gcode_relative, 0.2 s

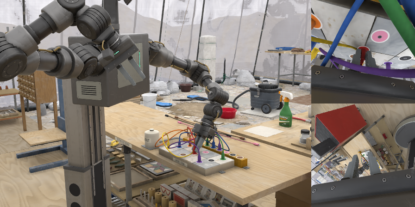R 357 -362 502, 37 47 -80, -70 -42 -57, 24. L 313 298 57, -27 -46 -85, 86 -50 0, 13. Base. Camera 882 -1325 659, -42 88 -21, 90 43 -2

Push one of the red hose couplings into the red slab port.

T2 G91 G1 X-0.1 Y0.0 Z0.5 A0.0 B0.0 C0.0 S0.0
